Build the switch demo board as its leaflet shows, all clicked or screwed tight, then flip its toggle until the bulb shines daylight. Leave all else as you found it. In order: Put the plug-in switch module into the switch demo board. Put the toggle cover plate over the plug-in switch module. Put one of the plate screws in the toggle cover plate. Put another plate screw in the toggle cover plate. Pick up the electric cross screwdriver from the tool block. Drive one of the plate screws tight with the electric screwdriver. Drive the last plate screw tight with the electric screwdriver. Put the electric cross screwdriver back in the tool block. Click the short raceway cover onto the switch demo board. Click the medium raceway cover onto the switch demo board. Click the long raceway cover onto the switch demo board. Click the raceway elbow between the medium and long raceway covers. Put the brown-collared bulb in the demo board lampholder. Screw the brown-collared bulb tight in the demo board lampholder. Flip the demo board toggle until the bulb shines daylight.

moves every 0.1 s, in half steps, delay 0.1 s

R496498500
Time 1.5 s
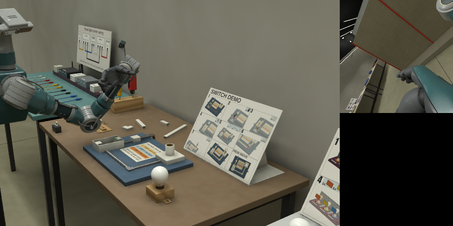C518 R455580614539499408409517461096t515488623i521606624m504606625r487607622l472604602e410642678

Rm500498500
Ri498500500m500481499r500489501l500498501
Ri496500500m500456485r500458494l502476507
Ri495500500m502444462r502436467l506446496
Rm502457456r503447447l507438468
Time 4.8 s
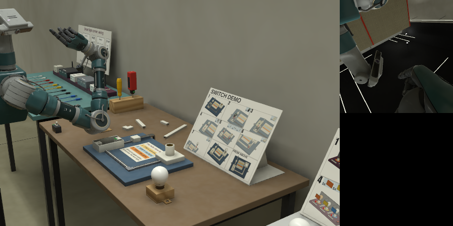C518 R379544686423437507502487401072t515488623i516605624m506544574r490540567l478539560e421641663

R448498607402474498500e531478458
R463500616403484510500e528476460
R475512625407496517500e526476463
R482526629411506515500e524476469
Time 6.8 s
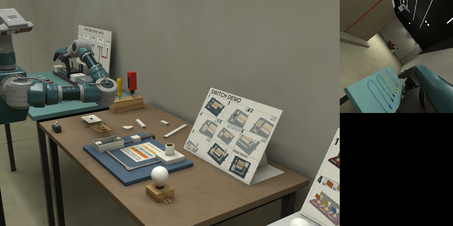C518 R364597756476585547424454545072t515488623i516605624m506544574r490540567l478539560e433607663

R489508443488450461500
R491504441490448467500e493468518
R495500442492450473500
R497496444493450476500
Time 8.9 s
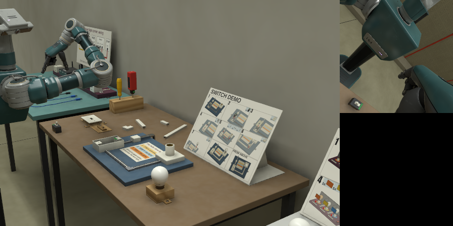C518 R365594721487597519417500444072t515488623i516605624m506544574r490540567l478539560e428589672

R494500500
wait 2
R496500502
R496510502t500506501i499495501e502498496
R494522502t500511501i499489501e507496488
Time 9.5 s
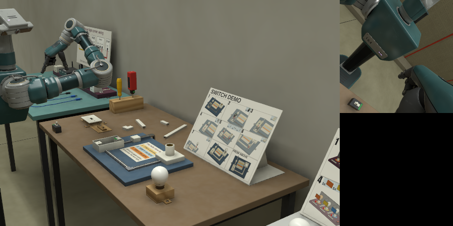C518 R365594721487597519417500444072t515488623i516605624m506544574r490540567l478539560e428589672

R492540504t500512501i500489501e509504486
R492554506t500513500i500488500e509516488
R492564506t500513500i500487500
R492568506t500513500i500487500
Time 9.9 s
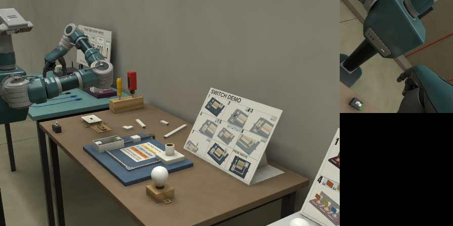C518 R364602721487597519417500444053t515501624i515593625m506544574r490540567l478539560e429590670

R490570505t500503500i500498500
R490570505t500509500i500493500m500500499r500501498l501500499
R490570505t500501500i500498500m500499500r500500499e500538498
R490570507t500503500i500495500e502536494
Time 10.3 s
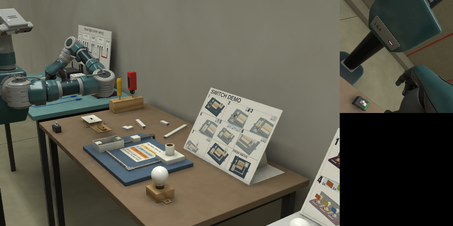C518 R362617722487597519417500444038t515511624i515583625m506544574r490540566l478539560e430599670

R490570505t500501500i500497500m500500501e500536496
R490570505t500511499i501488499m500500498r500500499l500500499
R490568507500502500500t500501500i500499500m500501500r500500501l500500501
R490570505t500505500i500496500r500501500l500501500
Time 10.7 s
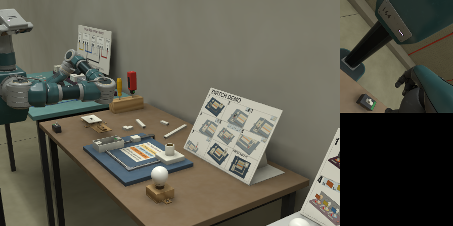C518 R361633724487597519417500444029t515516624i515576625m506543574r490540565l479539559e430607669

R490570505t500497500i500505500m500500502r500500501l500500501
R492570506t500498500i500503500e494534496
R492566506
R492562506
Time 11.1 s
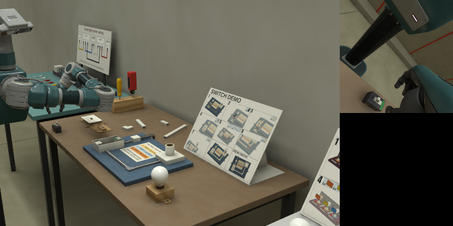C518 R359648725487597519417500445027t515518624i515576625m506544574r490540566l479539560e429616668

R492556506
R494548504
R496540504
R496534504t500503500i500498500
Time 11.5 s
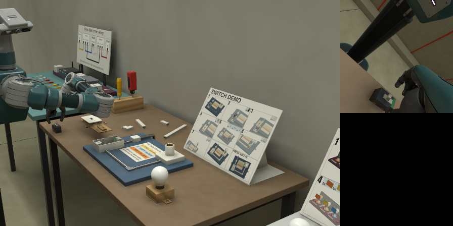C518 R358661726487597519417500445029t515516624i515577625m506543575r490540566l478539560e427623668

R496526502t500505500i500496500
R496516502t500505500
Rt500504500i500496500
Rt500504500i500496500
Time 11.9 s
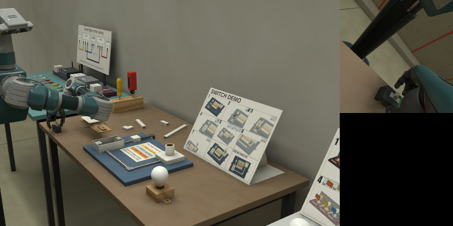C518 R358667727488597519417500445024t515520624i515574625m506543575r490540566l478539560e426626667

R498500500i500496500
Rt500504500i500496500
Rt500504500i500496500
Rt500504500i500496500
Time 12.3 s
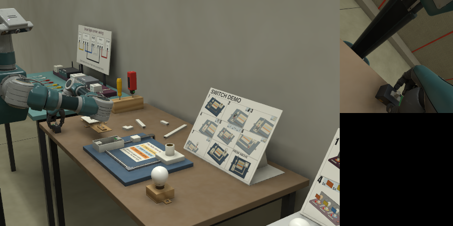C518 R358667727488597519417500445018t515524624i516570625m506543575r490540566l478539560e426626667

Rt500504500i500496500
Rt500504499m500500499
Rt501513496i501487496m500500497r500501498l500500498
Rt502522493i503479493r500500497l501500497
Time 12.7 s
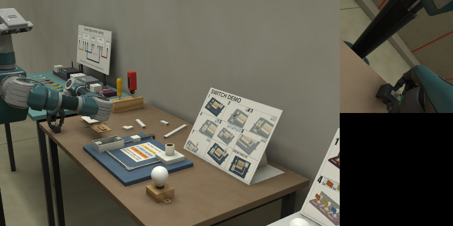C518 R358667727488597519417500445015t515526624i516568626m506543574r490540566l478539560e426626667

R498498500t502524492i503476491m500500497
R498490500t502525492i503476492m500500497r500500497l501501497
R502480496500502500500m500500497r500500497e508486494
R515470485506510502500m500500497l501501498e524486465
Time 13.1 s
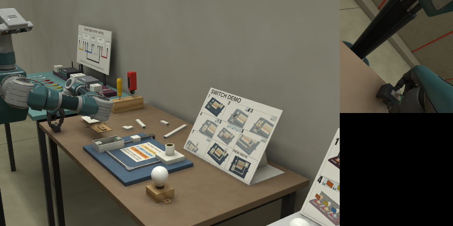C518 R358665727487597519416500445013t515527624i515566625m506544570r490540562l479539556e426626667

R534462468514520507500m500500497r500500497l500500498e538492424
R557462447523534511500e548502369
R574468430529546512500i504476491m500500497r500501497l500500498
R583476419529552510500
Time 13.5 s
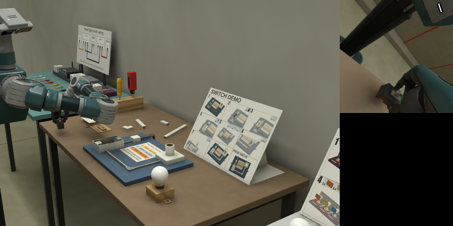C518 R368658719487593534407501463013t515528624i515566625m506544567r490540559l479540554e434624651

R583482419528554508500m500500497r500501498l500501498
R585484421522554503500
R587482423516554499500e459462315
R587482423508556498500m500501499r500501499l500501499
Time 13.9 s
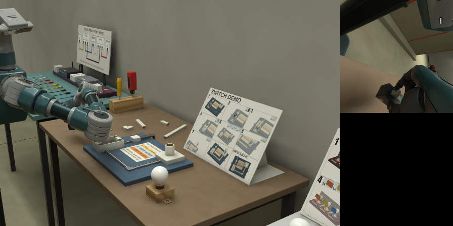C518 R387653702501584554400500503013t515528624i515566625m506544564r490541557l478541552e434624607

R585482425500556500500
R586480427492556504500
R588480429484556507500r499501499
R588480429479554511500
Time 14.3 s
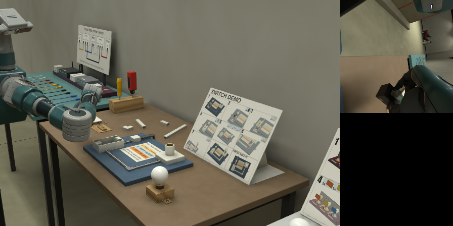C518 R408649685522585547410499544013t515528624i515566625m506545563r490542556l478542551e422613576

R588482431477554515500
R584490435475552521500
R577502442477546523500
R559508457483534517500
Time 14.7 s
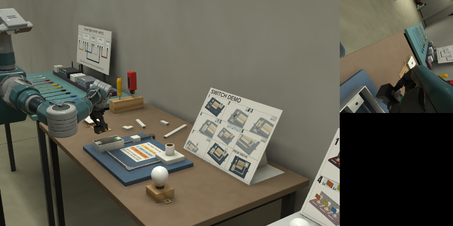C518 R427646669524595522434499575013t515528624i515566625m506545563r490543556l478542551e413605565

R536510472489522511500
R515508487494512506500
hold
hold
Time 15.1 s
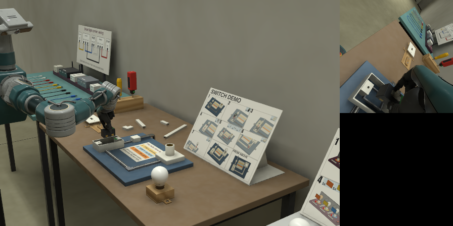C518 R435649663518598512446500584013t515527624i515566625m506545563r490543556l478542551e411604564

R496498502
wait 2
R496504502
R496510502
R496520500500498500500
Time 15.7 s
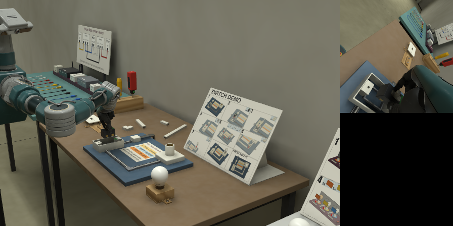C518 R434649663519597512446500584013t515528624i515566625m506545563r490543556l478542551e411604564

R496528500t501525491r500501500
R496532502
R496530502
R496522502
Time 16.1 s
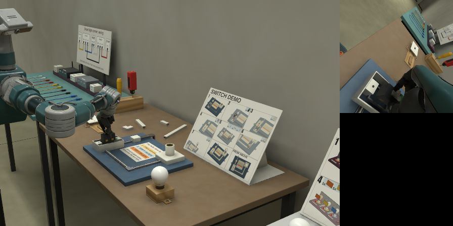C518 R434656663518598512445500584013t514528624i515566625m506545563r490543556l478542551e411605564

R496512500
hold
hold
hold
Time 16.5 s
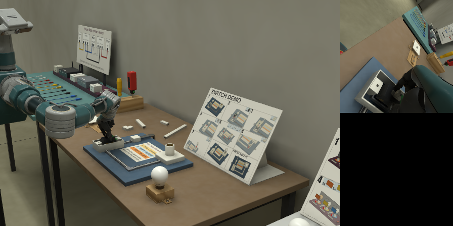C518 R434658663519598512445500584013t514528624i515566625m506545563r490543556l478542551e411605564

R498502500500502504500t504534486i506467485
R498506500500504506500t504536484i507465483
R498510500t504538483i507463482
R496510498500502502500
R496522498
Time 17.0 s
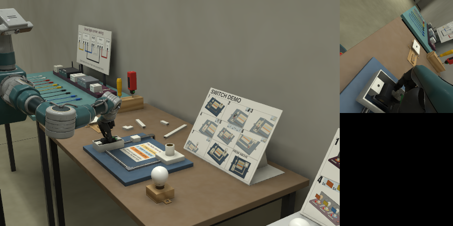C518 R434660663516598512447499585012t513528624i515566625m506545563r490543556l478542551e411605564

R494536498
R496534498
R498526498t506538483
hold
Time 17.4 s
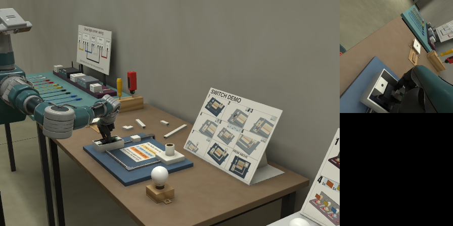C518 R433662662516598513448498585012t513528624i515566625m506545563r490543556l478542551e411605563

R498524500496498502500
hold
hold
R500508502
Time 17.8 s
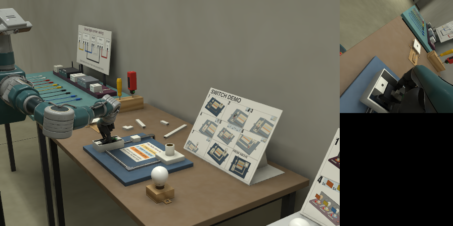C518 R433662662517598513448498585012t513528624i515566625m506545563r490543556l478542551e410605563

R500494504
R500484504
R500478504
R498482504
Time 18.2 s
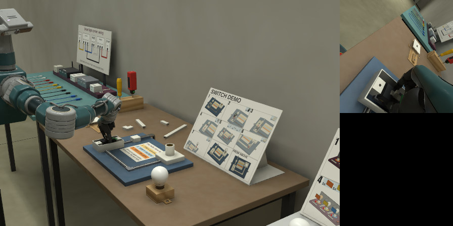C518 R434660663516598512447498585013t514528624i516566625m506545563r490543556l478542551e411606564

hold
hold
hold
R498502502498502498500
R498504502498506498500
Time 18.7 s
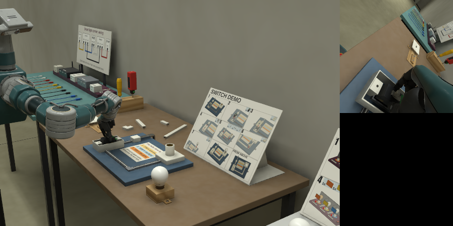C518 R434658663515598511447499585013t514528624i516566625m506545563r490543556l478542551e411606564

R496506500
R496510498500502498500
R496524498
R496536498
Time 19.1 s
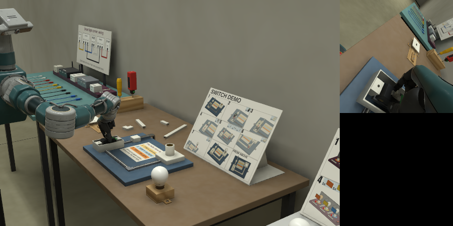C518 R434660663517598511450500586012t513528624i516566625m506545563r490543556l478542551e411605563

R496532498
hold
hold
R498512500
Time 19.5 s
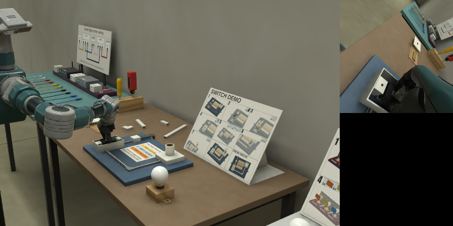C518 R434663663518598511450499587012t513528624i515566625m506545563r490543556l478542551e411606563

R498508500t505530489i505472489
R500504502t501511498i501490498
R500500502t500499500i501500500
R500500502t500499500i501501500
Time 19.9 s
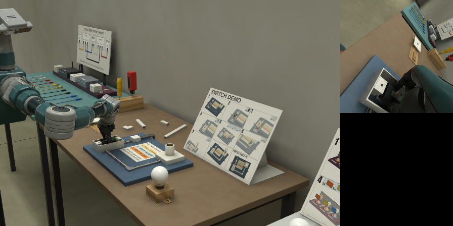C518 R434662663517598511450500586014t513527624i515566625m506545563r490543556l478542551e411606564

R500500502t500499500i501502500
R500496502t500498500i500502500
R498486502t500497500i500503500
R498472502i500503500
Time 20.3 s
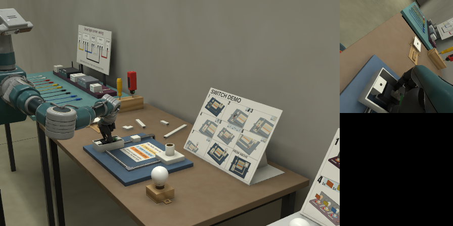C518 R434662663517598510450500586017t513525624i516569625m506545563r490543556l478542551e411606564

R498460500t501497500i500501500m500499503r500499502l500499501
R498452500m500500506r500500504l500500503
R496450502t502499500m500498507r500499505l500499503
R496458502m500499507r500497505l501498506
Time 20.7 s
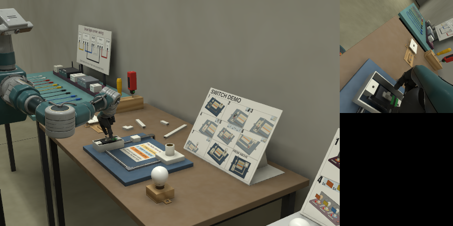C518 R434653663517598510450500586021t514522624i516571625m506544567r490543559l478541553e411605564

R496470502m500500505r500497504
R498484502m500501504r500498503l500500503
Rr500500502l500500502
Rr500500502
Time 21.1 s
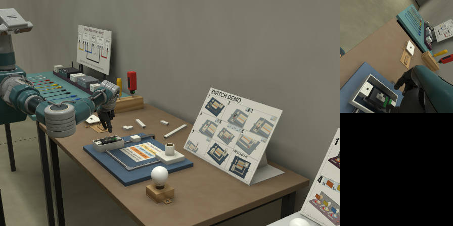C518 R434648663517598510450500586021t515522624i516571625m506543573r490540564l478540558e411604564

hold
Ri499501500
Rt500497501i500506501m500500504r500500501
Rt500487502i502514502m499502520
Rt500475501i505525501m498523542
Rt500471498i505528498m499552545
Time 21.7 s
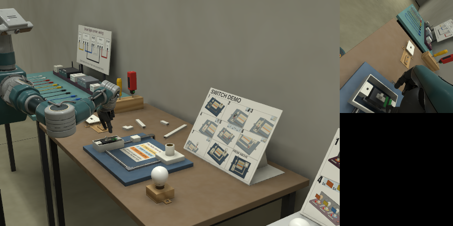C518 R434648663517598510449500586033t515514626i516581627m506543586r490540566l478539559e411604564

Rt501478496i506520497m501555530l501500501
Rm502542510
Rt500495499i503503499m501520501
hold
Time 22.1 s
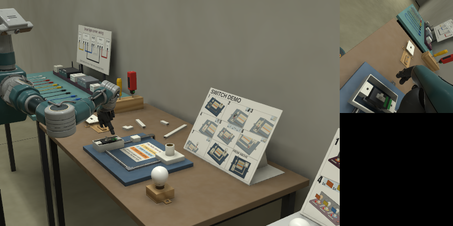C518 R434648663517598510449500586096t515489623i523605624m506601625r490540566l479539560e411604564

Rm500503500
hold
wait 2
R497496518500506500500t500508501i500493501m500495499e508498504
R494494540500514502500m500495499e523504521
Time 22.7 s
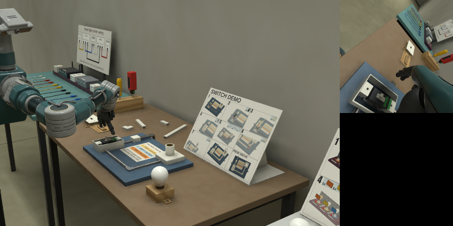C518 R434648664517598510450500587096t515488623i524605624m506606626r490540566l479539560e412604565

R492494572498522502500t500506501m500495500
R490498596498530502500t500504501i500498501
R489502612500536504500t500500501i500499500m500497500
R487506617500540504500m500498500
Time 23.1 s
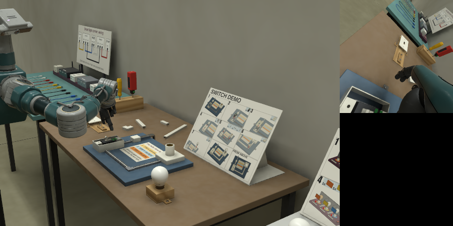C518 R433647677517598506463500593089t515495624i524599625m506601625r490540566l479539560e421608574

R483510619500542504500t500499500
R479510621500542504500i500501500
R475512619502544504500
R471514617502546504500e531520628
